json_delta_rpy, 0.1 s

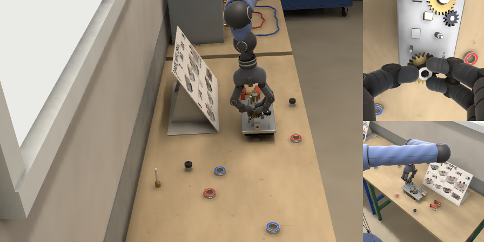R 602 -248 118, -10 2 -99, -99 10 10, 9, tips 0 -18 158, 15 13 160, -15 15 161. Base. Camera 829 1416 1124, 2 -85 -52, -100 3 -8

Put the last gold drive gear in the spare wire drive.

{"arm": {"position": {"x": -8.9, "y": -11.8, "z": -1.6}, "grip": 0.00}}
